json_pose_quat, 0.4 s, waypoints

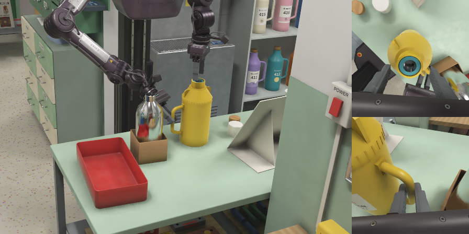R 496 -80 112, 72 42 -55, 50 -86 -1, 13. L 494 17 283, 0 0 -100, 72 -69 0, 69. Base. Camera 1995 -845 924, -80 42 -43, 44 90 5
{"right": {"position": [0.496, -0.080, 0.112], "rotation": [0.127, -0.849, -0.227, -0.459], "gripper": 0.013}, "left": {"position": [0.494, 0.017, 0.283], "rotation": [0.000, 0.921, 0.391, -0.001], "gripper": 0.069}, "base": [0.000, 0.000, 0.000]}

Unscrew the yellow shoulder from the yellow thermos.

{"right": {"rotation": [0.125, -0.849, -0.229, -0.460], "gripper": 0.000}, "left": {"position": [0.494, 0.019, 0.248], "rotation": [0.001, 0.921, 0.390, -0.001]}}
